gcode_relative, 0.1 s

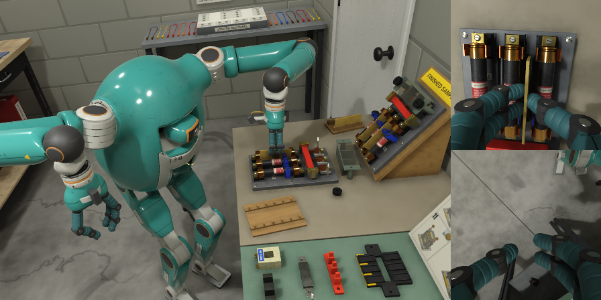R 331 -405 173, 0 0 -100, -5 100 0, 17, tips 0 -17 145, 12 16 146, -12 16 147. L 396 156 72, 1 -9 -100, -68 73 -7, 0, tips 0 8 145, 12 -8 146, -12 -8 146. Base. Camera 964 -596 772, -59 56 -59, 74 66 -11

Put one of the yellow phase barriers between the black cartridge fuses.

T1 G91 G1 X0.0 Y0.0 Z0.0 A0.0 B0.0 C0.0 S16.4
T2 G91 G1 X1.0 Y1.3 Z-1.5
